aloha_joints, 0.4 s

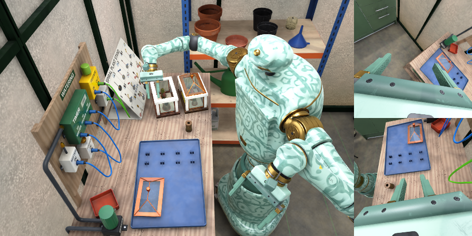R joints 76 74 -59 98 -86 87 -81, 495 -315 223, 18 66 -73, 97 -25 1, 37. L joints 19 85 31 128 124 -120 -88, 416 431 363, 63 9 -77, 27 -96 11, 110. Torso joints 297. Base. Camera 708 756 1154, -20 -67 -71, -94 34 -5
[0.338, 1.482, 0.539, 2.230, 2.172, -2.099, -1.539, 1.00, 1.330, 1.288, -1.027, 1.717, -1.496, 1.523, -1.415, 0.34, 0.297, 0.000, 0.000, 0.000]

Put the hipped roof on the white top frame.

[0.339, 1.482, 0.541, 2.229, 2.175, -2.101, -1.539, 1.00, 1.428, 1.062, -1.052, 1.776, -1.677, 1.466, -1.050, 0.34, 0.297, 0.000, 0.000, 0.000]
